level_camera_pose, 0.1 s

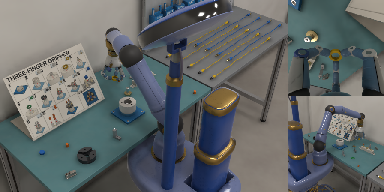R -142 1107 1599, -2 100 2, -75 -2 67, 30, tips 0 -24 132, 19 11 132, -20 12 133. Base. Camera 1170, 1 61 80, 100 -1 0
R464777650498600502425498567030t500500500i500500500m500500500 B500500500

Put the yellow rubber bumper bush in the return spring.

R469773635499600501426499567015t500502500i498499499m503498498
